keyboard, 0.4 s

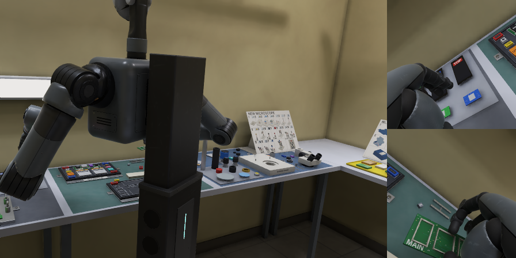R -185 450 1595, 5 100 5, -48 -2 88, 13, tips 17 26 108, 26 66 109, 6 45 65, -13 41 58. L -591 438 1234, 0 100 0, 63 0 -77, 96, tips 17 13 122, 29 -106 123, 6 -107 125, -18 -107 121. Base. Camera 588, 2 21 98, 100 -8 0

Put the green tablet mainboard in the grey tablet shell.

R> a20 f52 s76 k2 e4 j2 x13
